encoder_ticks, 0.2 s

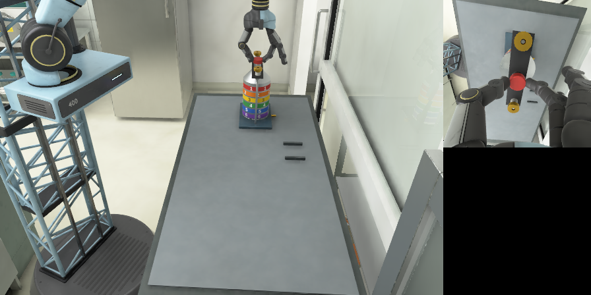R joints -52 35 -7 94 4 52 18, 542 513 266, 0 -2 -100, 90 44 -1, 27, tips 0 -25 174, 30 95 176, 0 25 177, -30 96 176. Torso joints 652. Base. Camera 1009 -757 787, -36 74 -57, 90 43 -1
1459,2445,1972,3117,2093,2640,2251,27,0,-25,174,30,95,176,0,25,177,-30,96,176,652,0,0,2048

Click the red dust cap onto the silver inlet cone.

1458,2443,1972,3118,2093,2642,2252,13,0,0,164,30,95,176,0,-14,159,-30,96,176,652,0,0,2048
